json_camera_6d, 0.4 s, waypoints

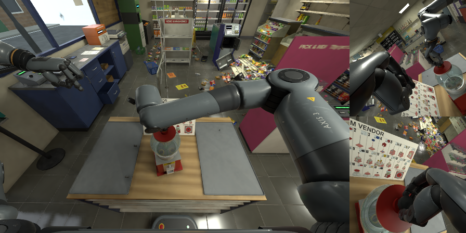R -50 46 544, -9 78 62, 57 -47 67, 26, tips 16 25 123, 25 67 125, 6 68 124, -13 42 57. L -362 -112 444, 40 57 72, -89 42 16, 0, tips 24 -44 81, 23 -47 124, 6 -44 75, -13 -41 67. Base. Head 0 46. Camera 805, 0 -70 -72
{"right": {"position": [-0.050, 0.046, 0.544], "rotation": [-0.813, -0.418, 0.405, 0.575, -0.466, 0.672], "gripper": 0.026, "thumb": [0.016, 0.025, 0.123], "index": [0.025, 0.067, 0.125], "middle": [0.006, 0.068, 0.124], "ring": [-0.013, 0.042, 0.057]}, "left": {"position": [-0.362, -0.112, 0.444], "rotation": [0.204, 0.705, -0.679, -0.894, 0.417, 0.163], "gripper": 0.000, "thumb": [0.024, -0.044, 0.081], "index": [0.023, -0.047, 0.124], "middle": [0.006, -0.044, 0.075], "ring": [-0.013, -0.041, 0.067]}, "base": [0.000, 0.000, 0.000], "head": [0.000, 0.802]}

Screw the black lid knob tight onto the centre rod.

{"right": {"position": [-0.050, 0.044, 0.544], "rotation": [-0.813, -0.414, 0.410, 0.575, -0.463, 0.674], "gripper": 0.013, "thumb": [0.016, 0.024, 0.123], "index": [0.025, 0.068, 0.125], "middle": [0.006, 0.069, 0.124], "ring": [-0.013, 0.041, 0.057]}, "left": {"position": [-0.361, -0.112, 0.444], "rotation": [0.204, 0.705, -0.679, -0.894, 0.417, 0.163], "gripper": 0.000, "thumb": [0.024, -0.044, 0.080], "index": [0.023, -0.047, 0.124], "middle": [0.006, -0.044, 0.075], "ring": [-0.013, -0.040, 0.067]}, "base": [0.000, 0.000, 0.000], "head": [0.000, 0.802]}
